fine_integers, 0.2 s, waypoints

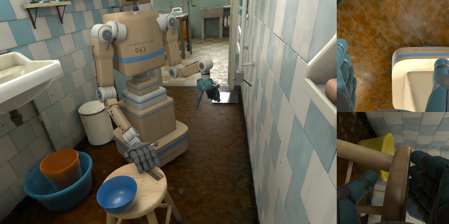R 599 -403 424, 95 -25 -20, 20 -5 98, 60, tips 0 -44 180, 43 42 184, 14 42 184, -14 42 184, -43 42 184. L 399 242 485, -3 0 -100, 0 -100 0, 156, tips 0 97 180, 43 -93 183, 14 -93 183, -14 -93 183, -43 -93 183. Camera 1280 -767 1142, -70 54 -47, 65 76 -10
59884,-40276,42412,14822,11513,9310,6027,0,-4376,18031,4273,4230,18361,1424,4232,18361,-1424,4231,18361,-4273,4229,18361,39916,24159,48486,-31395,-4,482,15640,0,9661,18023,4273,-9338,18343,1425,-9338,18343,-1424,-9338,18343,-4273,-9338,18343

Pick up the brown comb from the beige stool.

59682,-40334,42177,14873,11559,9278,5944,0,-4435,18038,4273,4116,18351,1424,4116,18351,-1424,4116,18351,-4273,4116,18351,39929,24145,48484,-31396,-3,488,15640,0,9661,18023,4273,-9339,18343,1424,-9339,18343,-1424,-9339,18343,-4273,-9339,18343
